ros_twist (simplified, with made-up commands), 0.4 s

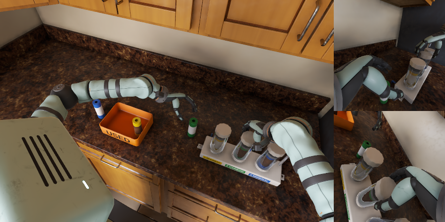R 549 -307 173, -1 0 -100, 81 59 -1, 61, tips 13 3 104, 19 76 105, 3 76 106. L 545 -68 186, -28 -71 -64, -93 37 0, 56, tips 12 -5 104, 18 -73 105, 3 -73 105. Base. Camera 78 -210 777, 57 29 -77, 46 -89 1

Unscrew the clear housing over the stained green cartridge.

right_twist: {linear: {x: 0.003, y: 0.001, z: -0.001}, angular: {x: 0.00, y: 0.00, z: -2.22}}
right_gripper: {position: 0.063}
right_thumb: {thumb_x: 0.000, thumb_y: 0.000, thumb_z: 0.000}
right_index: {index_x: -0.003, index_y: 0.000, index_z: 0.000}
right_middle: {middle_x: 0.000, middle_y: 0.000, middle_z: 0.000}
left_twist: {linear: {x: 0.000, y: 0.000, z: 0.000}, angular: {x: 0.00, y: 0.00, z: 0.00}}
left_gripper: {position: 0.055}
left_thumb: {thumb_x: 0.000, thumb_y: 0.000, thumb_z: 0.000}
left_index: {index_x: 0.000, index_y: 0.000, index_z: 0.000}
left_middle: {middle_x: 0.000, middle_y: 0.000, middle_z: 0.000}
cmd_vel: {linear: {x: 0.000, y: 0.000}, angular: {z: 0.000}}
